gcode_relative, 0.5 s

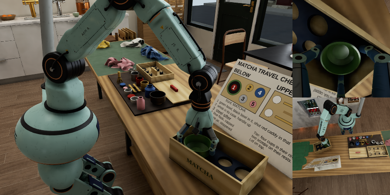R 348 -373 63, 1 0 -100, -29 96 -1, 103, tips 0 -62 147, 51 28 147, -51 28 147. Base. Camera -55 -878 583, 34 82 -47, 92 -39 -2

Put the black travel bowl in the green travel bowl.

G91 G1 X0.0 Y0.0 Z15.3 A0.0 B0.0 C0.0 S108.4
M100 (thumb) 0.0 3.6 0.1
M100 (index) -1.9 -0.3 0.1
